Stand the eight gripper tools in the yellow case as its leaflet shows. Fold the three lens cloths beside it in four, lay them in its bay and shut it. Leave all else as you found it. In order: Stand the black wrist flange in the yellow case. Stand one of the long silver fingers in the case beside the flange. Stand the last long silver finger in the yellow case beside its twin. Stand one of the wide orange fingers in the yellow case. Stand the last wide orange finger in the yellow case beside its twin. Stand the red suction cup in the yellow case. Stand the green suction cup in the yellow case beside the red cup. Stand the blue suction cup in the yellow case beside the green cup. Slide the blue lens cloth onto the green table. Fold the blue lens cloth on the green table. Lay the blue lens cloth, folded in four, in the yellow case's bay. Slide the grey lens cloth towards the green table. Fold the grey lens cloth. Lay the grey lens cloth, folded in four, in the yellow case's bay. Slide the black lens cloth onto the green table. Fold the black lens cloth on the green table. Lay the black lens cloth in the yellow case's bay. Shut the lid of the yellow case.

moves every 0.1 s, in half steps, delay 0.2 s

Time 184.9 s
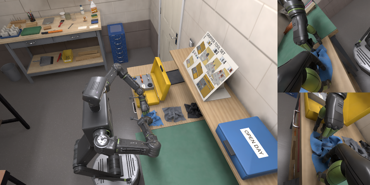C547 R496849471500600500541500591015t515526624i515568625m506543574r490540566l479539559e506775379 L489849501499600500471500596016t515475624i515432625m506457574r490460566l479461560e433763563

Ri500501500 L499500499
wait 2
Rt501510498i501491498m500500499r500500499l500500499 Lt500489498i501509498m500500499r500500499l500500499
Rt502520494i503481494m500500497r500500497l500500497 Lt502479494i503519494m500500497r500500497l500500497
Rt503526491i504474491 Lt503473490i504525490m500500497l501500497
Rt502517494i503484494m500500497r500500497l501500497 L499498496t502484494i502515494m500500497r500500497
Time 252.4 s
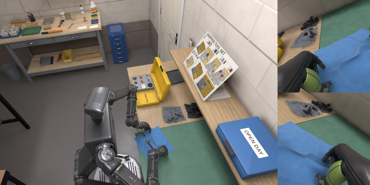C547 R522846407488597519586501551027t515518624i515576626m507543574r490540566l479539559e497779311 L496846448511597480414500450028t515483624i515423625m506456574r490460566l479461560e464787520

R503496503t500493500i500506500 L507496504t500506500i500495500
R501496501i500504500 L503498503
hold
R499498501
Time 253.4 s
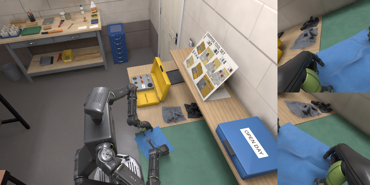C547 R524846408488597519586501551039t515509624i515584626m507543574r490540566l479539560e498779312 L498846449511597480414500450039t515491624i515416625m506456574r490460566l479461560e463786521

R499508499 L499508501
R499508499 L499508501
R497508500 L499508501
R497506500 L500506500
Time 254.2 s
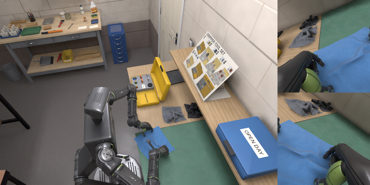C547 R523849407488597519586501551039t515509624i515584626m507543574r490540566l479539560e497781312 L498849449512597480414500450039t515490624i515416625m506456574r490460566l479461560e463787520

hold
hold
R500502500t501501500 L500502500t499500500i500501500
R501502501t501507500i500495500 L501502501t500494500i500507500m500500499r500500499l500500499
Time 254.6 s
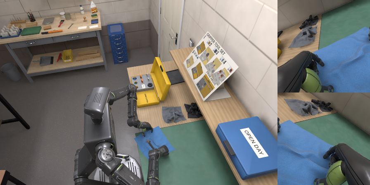C547 R523849407488597519586500551039t515509624i515584626m507543574r490540566l479539560e497781312 L498849449511597480414500450039t515490625i515416625m506456574r490460566l479461560e464786520

R503502503t501513499i501489499m500500497r500500497l500500497 L503502503t501488499i501512499m500500497r500500497l500500497
R503502503t501516498i501486498l501500497 L504502504t501484499i501514499l501500497
R503502503t499500500i500499500m500501501r500500501l500500501 L504502504t501484498i501512498m500500497r500500497l501499497
Rt500503500i500496500m500500501r500500501l500500501 L503500503t500486498i501511499m500500497r500500497l501499498
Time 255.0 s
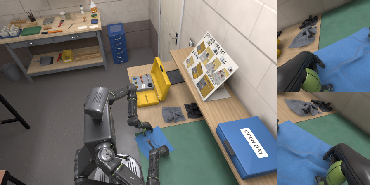C547 R524849408488597519586501551022t516521624i516574625m507543571r490540564l479539557e498781313 L499849449511597479413499450025t516482624i516428624m506456572r490460563l479461557e463786521

R501500501t500507499i500492499m500500498r500501498l500501499 L503500503t499492498i500506499m500500497r500500497l500500498
R503502503t500512498i500489498r500500497 L503500503t499497500i499502500l500500498
Rt500510498i500490498m500500497r500500497l501501498 L503498503t499502501i499497501m500500501r499500500l501500500
R500500503t500505500i500495500m500500497r500500497l501501498 L501498504t499506502i499494502m500501503r500500503l500500502
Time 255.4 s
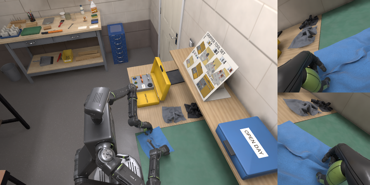C547 R525849409488597519586501551011t516528623i516565623m507543570r490541563l479540557e498781314 L500850450511597480414500450008t516469622i516437623m506456568r490460560l479460554e463786521

R503498503t500500501i500500501m500500497l500500498 L503498503t499507502i499493502m500500505r500500504
R503498503m500500497r500500497l500500498 L503500503t499505501i499497501m500500505
R503498503m500501498r500501498l500500498 L501500501t499504501m500500502r500500502l500500502
R503500503m500501500l500500499 L500500503t500500501i500501500m500500501r500500502l500501503
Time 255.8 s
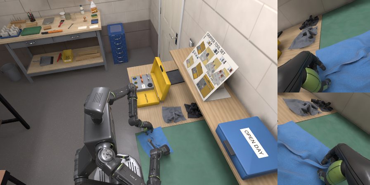C547 R526849409488597519586501551006t516531623i516562624m507543567r490540560l479541554e499781314 L501849450511597480414500450016t515474624i515430626m507457573r490460564l479460556e463785521

R504500501r500501501 L503502503t500494499i501506499r500500501
R504500501l500500501 L503502503t500487497i501512497m500500497r500499498l501500498
R503500503t499505499i500496499r499500500 L503502503t501484496i502514496r500500497
R503500503t500507499i501494499m500500498r499501498l500501499 L503500503m500500497r500500497
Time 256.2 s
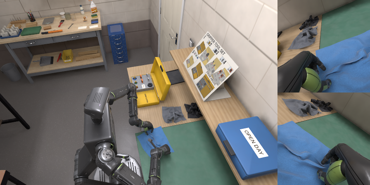C547 R527849409487597519586501551008t516531623i516562624m507544566r490542559l478541554e499781315 L502849451511597480414499450008t516469623i516437624m507457573r490460565l479461558e463785522

R503500503t500508499i501493499l500501498 L503498503t500498500i500501500m500500497r500500497l501499498
R503498503t500507498i501493498m500501498r500501498 L503496503t499504502i499495502m500500497r500500497l500500498
R503498503t500507498i500494498m500501498r500501498l500500498 L504496501i499496502m500500497r500500497l500500498
R503498503t500501500i500499500 Lt499501501i499499501m500500497r500499498l500499498
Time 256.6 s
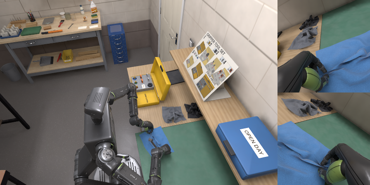C547 R528849410487597519586501551000t516539622i517555623m507544564r490542557l478542552e500781316 L503850451511597480414500450000t516462622i517443623m507457569r490460561l479460555e463785522

R503498503t500501500i500499500 L501498501t500497500i500503500
R503498503t500502500i500498500 L503500503t500498500i500502500m500499498r499499498l500499499
R503498503t500503500i500497500 L504500504t501495499i501505499r499499498l500499499
Rt500504499i501496499 L503498503t500497499i500503499m500499498l500499499
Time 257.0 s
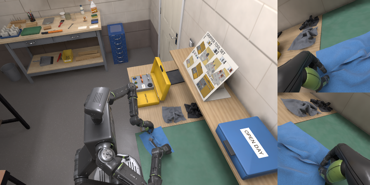C547 R529849411488597519586501551000t516539622i517555623m507545563r490543556l478542551e500781316 L504850452511597480414500450000t516462623i516443624m507456565r490459558l479459553e463785522

R503498503t500505499i501495499 L503498503t500495498i501505498r500499499
Ri501494498 L503498503t500499500i500501500r500499499l500500499
Rt500506498 Lr500499500
Rt500507498i501493498 Lm500500501l500501500
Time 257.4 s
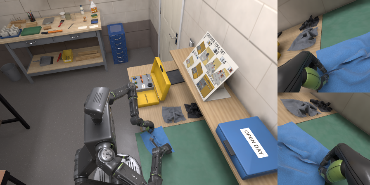C547 R530849411488597519586501551000t516539623i517555624m507545563r490543556l478542551e501781317 L505850453511597480414500450000t516460623i517445623m507455564r490458557l478458552e462784523

Lr500500501l501501501
R500500500t500508498
Rt500509497i501492497 Lt500498500
Rt500510497i501491497
Ri501490496 Li500502500m500500501
hold
R497498500t501511496e503494503
L499496499t500497499i501503499
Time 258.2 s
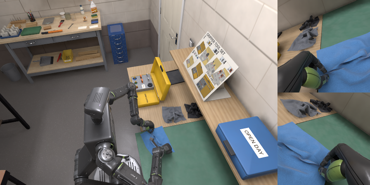C547 R530849411488597519586501551000t516540623i516554624m507545563r490543556l478542551e501781317 L505849453511597480414500450000t516460623i516445624m507456565r490458558l479459552e462784523

R499496499 L499494499
R497496500 L499494501
R496494499 L500494503i500503499
R496494499t500507498i501494498m500500502r500499502l501500501 L501496501t499499500i499501500m499500502r500500502l500500502
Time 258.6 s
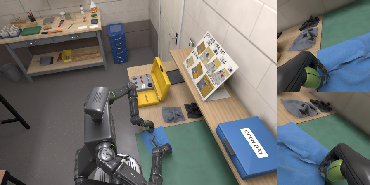C547 R530849411488597519586501551000t516540623i516554624m507545563r490543556l478542551e501780317 L505849453511597480414500450000t516460623i517445624m507455565r490458558l479459552e462784523

R496494499500500497500t500497500i500503500m499499504r501496504l501498505 L501496501500500503500t499506501i499495501r500502504l501502503
R494496497t499491501i499509501m499497508r500498508 L503496503t499510501i499492501m500502505r500502506l500500504
R494498497t499489501i499510501m500499508r500499507l501498506 L506496503m500500504r500501505l500501503
R494498497t500488501i499511501m500500506 L503498503t500510500i499491500r500501504
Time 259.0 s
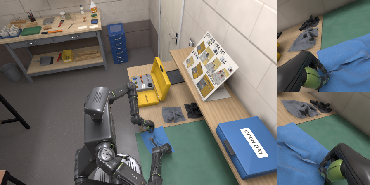C547 R529848411489598519586500551000t516537624i516558624m506543568r490540561l479540555e500780316 L506848453510597480414499450002t515465624i516441625m506456568r490459562l479460555e462783523

R494496497t500493500i499506500m500501503r500500502l500500503 L503498503t500505500i499495500m500500502r500500502l500500502
R496496499t500494500i499506500m500500502r500500501 L503498503499500501500t500507500i499493500m500500502l500500502
R496498499t500495500i500505500r500500501 Li500495500m500500502
R496498499 L501498501t500505500i500495500m500500502
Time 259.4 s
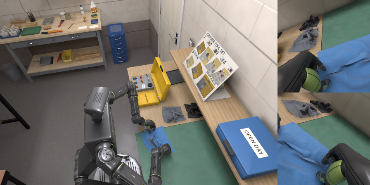C547 R528848410489598519586500551016t515525624i515568625m506544574r490540565l479539559e500780316 L507848454510597479414498450015t515474624i515432625m506456572r490460566l478461558e462782523

Ll501500501
Li500499500
hold
hold
R497498500501502499500 L500498500500504500500
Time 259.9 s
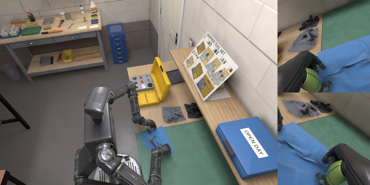C547 R528848410489598519586500551021t515522624i515572625m506543574r490540566l478539559e500780315 L507848454509597479414498450022t515479624i515428625m506456574r490460566l479461560e462782524

R497498500501504499500 L500498500500510500500
R496498499500508500500 L499498501500514500500
R494498500500510500500 L500496500500520500500
R493498498500510500500 L501496501500524500500e493478513
R496498499500512500500 L501500501499526501500
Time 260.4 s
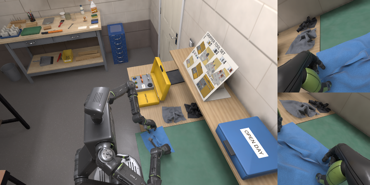C547 R528848410490597520588500547021t515522624i515572625m506543574r490540566l478539559e499781315 L507848454507597478410497457022t515479624i515428625m506456574r490460566l479461560e460780526

R496502499 L500502500499520501500
R496506499500504500500 L499504499500510500500
R497506500 L497504500
R497504500 L497504500
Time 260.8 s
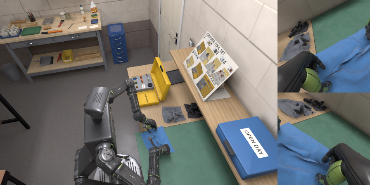C547 R527848410491597521591500541021t515522624i515572625m506543574r490540566l478539559e499783316 L508849454503597477404497472022t515479624i515428625m506456574r490460566l479461560e459777528

hold
hold
hold
R500502500t500503500i500498500 L497500500t500496500i500502500
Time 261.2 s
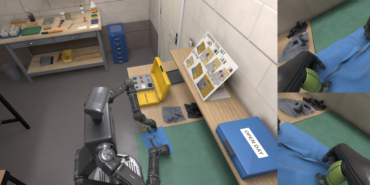C547 R527849410491597521592500540021t515522624i515572625m506543574r490540566l478539559e499783316 L508849454504597477404497473022t515479624i515428625m506456574r490460566l479461560e459778528

R501502501t501509499i501493499m500500498r500500498l501500499 L496500499t501491499i501507499m500500498r500500498l500500498
R504502501t501515497i501488497m500500497r500500497l501500497 L493500498t501486497i501513497m500500497r500500497
R504502501t501515496i501488497m500500497r500500497 L493500498t501487497i501514497m500500497r500500497l501500497
R504500501t500511497i500491498m500500497r500500497l501500497 L494498497i501507498m500500497r500500497
R501500501t500504500i500497500m500500497r500500497 L494498497t500499500i500501500m500500497r500500497l501499498
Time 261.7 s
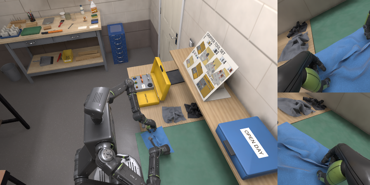C547 R528849410491597521591500540003t516534622i517561623m507543572r490540563l479539557e499783316 L507850454503597477404497473003t516466622i516440623m507456571r490460563l479461557e458778528

R501498501t499497502i499503502m500500497r500500497l500500498 L494498497t499507503i498494503m500500504r500500504l500500503
R503498500m500500497r500500497l500500498 L493498498t499505502i499495502r500500504
R503498500t500498501i500501501m500500497r500501498l500501498 L493498498t499503502i499497502r500500504
R503500500t500501500i500499500 L494500500t500498500i500501500r500500501
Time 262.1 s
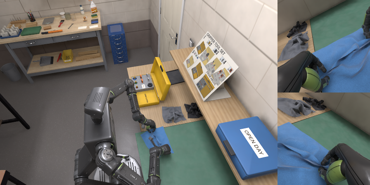C547 R529849411491597521591500540001t516536622i516560624m507543568r490540560l479539554e499783317 L506849453503597477404497473006t515468624i516438624m507457573r490460565l479461559e458778528

R503500503m500501498r500501499l500501499 L496500499t501492498i501507498m500500498r500500498l500500498
R503500503t500502500i500498500r499501499l500501499 L493500498t501487496i502512496m500500497r500500497
R504500501t500503500i500497500 L493500498t501488497i502511497m500500497r500500497l501500497
Rt500502500i500499500r500501499 L496498499t500495499i500504499m500500497r500500497
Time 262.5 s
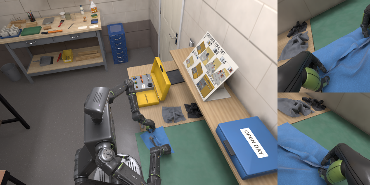C547 R530849411491597521591500540000t516537622i516558624m507544565r490541558l479541553e500783317 L505850453503597477404497473000t516461622i517444623m507456572r490460564l479461558e458779528

R501500501t500503499i500497499m500501499r500501499 L494498497t499500500i500499500m500500497r500500497l501499498
R501500501t500505499i501496499l500501499 L494498497i500499501m500500497r500500497l500500498
R504500501t500506499i501495499m500500499r500501499 L493498498m500500497r500500497l500500498
Rt500505499r500501499 Lm500500497r500499498l500500498
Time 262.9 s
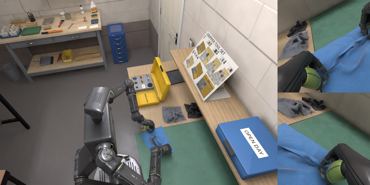C547 R530849411491597521592500540000t516539622i516556623m507545564r490542557l478541552e500783318 L504850453503597477404497473000t515460622i517444623m507456568r490460561l479460555e458779528

Rt500507498i501493498m500500499r500501499 L496498499m500499498l500499499
R499500501t500509497i501491497 Li500501500l500499499
Lr499499499
hold
hold
